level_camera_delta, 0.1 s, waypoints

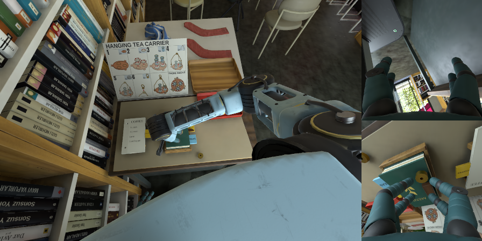R -49 639 293, 9 94 33, -96 -1 27, 30, tips 18 -23 131, 19 23 131, -19 22 130, -19 -22 131. L -137 880 11, 52 66 54, -30 -46 84, 112, tips 19 66 131, 19 -66 131, -19 -66 131, -19 66 131. Base. Head -27 60. Camera 1530, 0 87 50, 100 0 0

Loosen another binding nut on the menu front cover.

R508499493501576500501t500499500i500500500m500500500r500500500 L500500500501500500500 B501500500 E500499
